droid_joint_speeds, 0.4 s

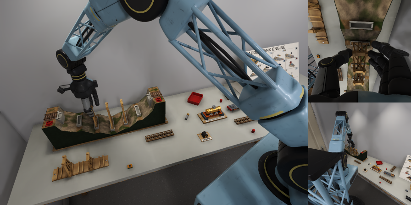R joints -24 49 -1 78 1 53 41, 793 313 165, 0 0 -100, 95 -32 0, 44, tips 0 -33 177, 30 42 178, 0 35 178, -30 42 178. Torso joints 609. Camera 81 401 731, 64 -42 -65, -57 -82 -4

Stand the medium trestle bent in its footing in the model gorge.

[0.00, 0.01, 0.00, 0.00, 0.00, 0.00, 0.00, 0.65, 0.000, -0.025, 0.002, 0.000, 0.000, 0.000, 0.000, 0.023, 0.003, 0.000, 0.000, 0.000, 0.000]
